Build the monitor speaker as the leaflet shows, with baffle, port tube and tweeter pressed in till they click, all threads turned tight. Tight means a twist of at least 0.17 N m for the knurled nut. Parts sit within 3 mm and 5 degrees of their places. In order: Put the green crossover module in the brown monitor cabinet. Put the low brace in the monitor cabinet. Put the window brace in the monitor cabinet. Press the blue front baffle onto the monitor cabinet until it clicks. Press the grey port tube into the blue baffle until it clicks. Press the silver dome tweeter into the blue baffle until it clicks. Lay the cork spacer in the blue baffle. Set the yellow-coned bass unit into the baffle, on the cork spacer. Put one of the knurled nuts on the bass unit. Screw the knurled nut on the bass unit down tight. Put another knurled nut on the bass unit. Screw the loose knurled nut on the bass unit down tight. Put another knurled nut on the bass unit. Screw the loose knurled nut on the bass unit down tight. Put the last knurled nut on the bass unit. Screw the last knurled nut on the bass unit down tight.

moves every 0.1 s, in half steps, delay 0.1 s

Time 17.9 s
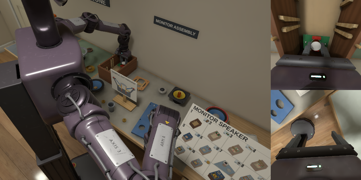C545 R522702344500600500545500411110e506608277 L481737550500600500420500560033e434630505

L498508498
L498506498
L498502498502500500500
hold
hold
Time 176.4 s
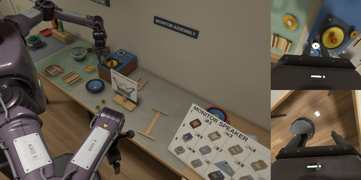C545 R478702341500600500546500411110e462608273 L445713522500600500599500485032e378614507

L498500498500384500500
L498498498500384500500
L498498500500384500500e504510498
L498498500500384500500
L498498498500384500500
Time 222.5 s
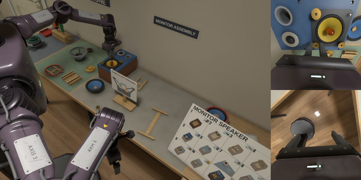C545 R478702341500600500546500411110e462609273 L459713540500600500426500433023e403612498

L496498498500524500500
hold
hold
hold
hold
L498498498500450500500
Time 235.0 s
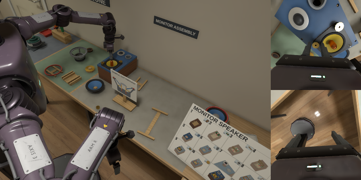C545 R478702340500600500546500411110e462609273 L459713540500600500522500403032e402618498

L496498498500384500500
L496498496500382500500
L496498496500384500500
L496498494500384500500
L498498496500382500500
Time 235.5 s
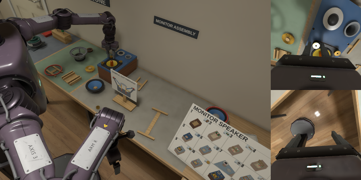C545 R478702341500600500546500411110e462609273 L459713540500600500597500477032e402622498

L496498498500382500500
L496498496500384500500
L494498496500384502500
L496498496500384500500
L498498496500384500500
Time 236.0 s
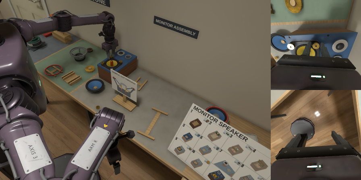C545 R478702341500600500546500411110e462609273 L459713540500600500562500578032e402625497

L496498496500382500500
L498498494500382500500
L494498498500384500500
L496498498500384500500
L496498496500384500500
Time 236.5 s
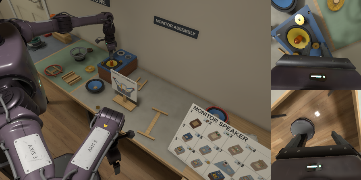C545 R478702341500600500546500411110e462609273 L459713540500600500457500590032e402628496

L496498494500384500500
L496498496500382500500
L496498496500382500481
L496498496500384500500
L498498496500400500500
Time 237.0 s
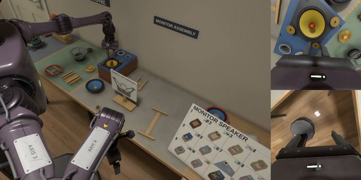C545 R478702341500600500546500411110e462609273 L459713540500600500400500500032e401630496

L498498496500482500500e512490495
L496498496500570500500
L494496498500610500500
L494496498500618500500
L496496498500618500500
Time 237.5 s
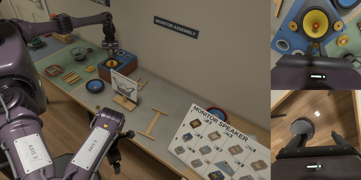C545 R478702340500600500546500411110e462609273 L459713539500600499400500507022e402629496

L496496498500618500500
L496496498500618498500
L496496498500616498500
L496496498500616498500
L496496498500618498500
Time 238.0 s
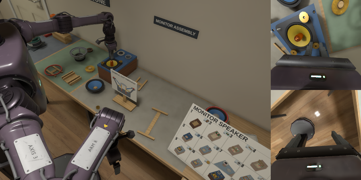C545 R478702341500600500546500411110e462609273 L459713540500600499463500593022e402627496

L496496496500618500500
L496496496500616500500
L496496496500616500500
L496496496500616498500
L496496496500618498500
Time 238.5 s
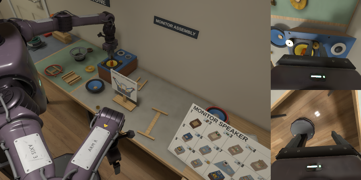C545 R478702341500600500546500411110e462609273 L459713540500600500568501574022e403625496

L496496496500618500500
L496496496500618500500e510484498
L496496496500616500500
L494496496500616500500
L494496496500616500500
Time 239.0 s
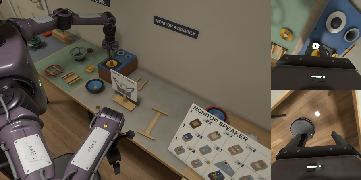C545 R478702340500600500546500411110e462610273 L459713540500600499596500471022e403621498

L494496496500616500500
L494496496500618498500
L494496496500616498500
L494496496500616500510
L494496496500618500500
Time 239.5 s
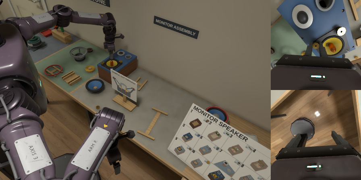C545 R478702341500600500546500411110e461610273 L459713540500600500515500401022e402617499

L494496496500608500500
L494496496500566500500
L496496498500522500500
hold
L498500498500500500500
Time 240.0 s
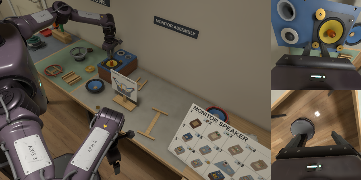C545 R478702340500600500546500411110e462610273 L458713540500600500444500417032e402614499

L498500498
hold
hold
L496498498500450500500
L498498498502400500500
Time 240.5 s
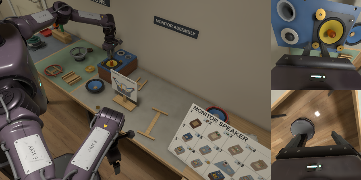C545 R478702341500600500546500411110e462610273 L459713540500600500444500417032e402614499

L498498496500384500500
L496498498500384500500
L496500498500384500500
L496500498500384500500
L496498498500384500500
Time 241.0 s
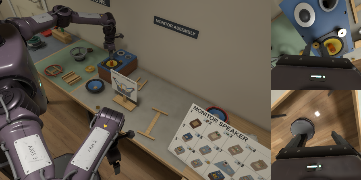C545 R478702341500600500546500411110e462610273 L459713540500600500543500410032e402619498

L498496496500384500500
L498498496500384500500
L496498496500384500500
L496498496500384500500
L496498498500384502500
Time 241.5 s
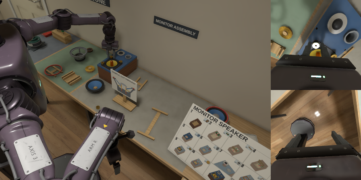C545 R478702341500600500546500411110e462610273 L459713540500600500600500499032e402623498

L496500498500384502500
L498498494500384500500
L496498496502384500500
L494498498502384500500
L494498496500384500500
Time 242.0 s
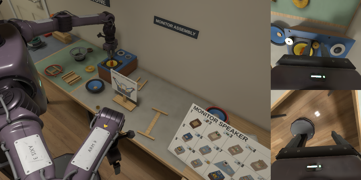C545 R478702341500600500546500411110e462610273 L459713540500600500545500590032e402626497

L496498496500384500500
L498498496500384500500
L496498496500384500500
L496498496500384500500
L496498496500384500481e508500492
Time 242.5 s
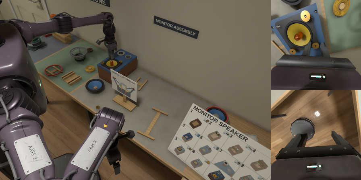C545 R478702341500600500546500411110e462610273 L459713540499600500439500579032e402628496

L496498494500384500500
L498498496500400500500
L498498496500482500500
L496496498502570500500
L496496498502610498500
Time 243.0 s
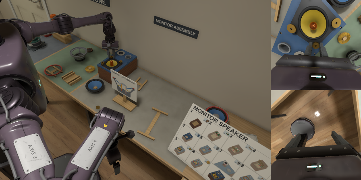C545 R478702341500600500546500411110e462609273 L459713540499600499401499512024e403629495

L496496498500618498500
L496496496500618500500
L496496496500616500500
L496496496500616500500
L496496496500618500500
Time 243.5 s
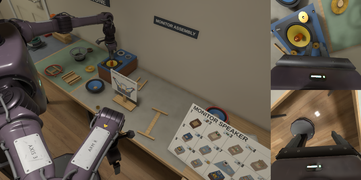C545 R478702341500600500546500411110e462609273 L459713540500600500465500594024e402628496

L496496496500618500500
L496496496500616500500
L496496496500616500500e514484499
L496496496500618500500
L496496496500618500500
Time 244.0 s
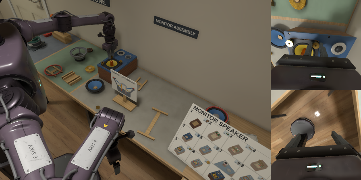C545 R478702341500600500546500411110e462609273 L459714540500600500569500572024e402625497

L496496496500616500500
L496496496500616500500
L496496496500616500500
L496496496500616500500
L496496496500618500500
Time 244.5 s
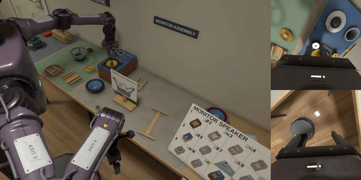C545 R478702341500600500546500411110e462609273 L459714540500600500595500469024e402622498

L496496496500618500500
L496496496500618500500
L496496496500616500500
L496496496500616500500
L496496496500618500500
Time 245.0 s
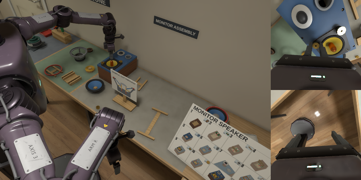C545 R478702341500600500546500411110e462609273 L459714540500600500514500401024e402618498

L496496496500616500510
L496496496500616500508
L496496496500600500500
L496496498500520500500
L496498498500432500500
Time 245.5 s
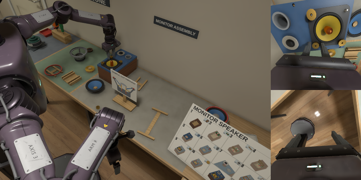C545 R478702341500600500546500411110e462609273 L459713540500600500420500440034e402613499

L496500498500392500500
L496500498500386500500
L496500498500386500500
L496498498500386500500
L496498496500386500500
